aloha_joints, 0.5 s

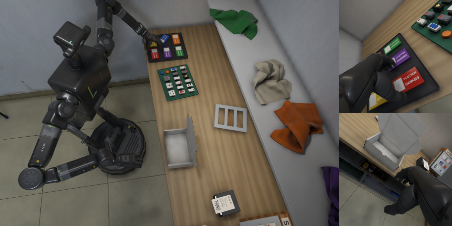R joints 35 82 -52 129 61 -44 22, 366 -278 973, 3 2 -100, 87 50 4, 79, tips 15 0 124, 21 94 126, 4 94 125, -13 94 122, -28 95 107. L joints 64 119 -117 101 31 -4 70, 141 654 881, 0 0 -100, -87 -50 0, 78, tips 15 0 124, 21 -94 126, 4 -94 125, -13 -94 122, -27 -94 108. Torso joints 375. Base. Camera 649 -555 2234, -13 45 -88, 94 33 3
[1.112, 2.074, -2.045, 1.763, 0.535, -0.070, 1.221, 0.82, 0.015, 0.000, 0.124, 0.021, -0.094, 0.126, 0.004, -0.094, 0.125, -0.013, -0.094, 0.122, -0.027, -0.094, 0.108, 0.616, 1.437, -0.907, 2.246, 1.062, -0.766, 0.385, 0.82, 0.015, 0.000, 0.124, 0.021, 0.094, 0.126, 0.004, 0.094, 0.125, -0.013, 0.094, 0.122, -0.028, 0.095, 0.107, 0.375, 0.000, 0.000, 0.000]

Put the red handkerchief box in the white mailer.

[1.301, 2.043, -2.216, 1.700, 0.489, -0.081, 1.209, 0.75, 0.015, -0.004, 0.124, 0.021, -0.093, 0.126, 0.004, -0.091, 0.125, -0.013, -0.091, 0.122, -0.028, -0.093, 0.108, 0.616, 1.437, -0.907, 2.246, 1.062, -0.767, 0.386, 0.82, 0.015, 0.000, 0.124, 0.021, 0.094, 0.126, 0.004, 0.094, 0.125, -0.013, 0.095, 0.122, -0.028, 0.095, 0.107, 0.375, 0.000, 0.000, 0.000]
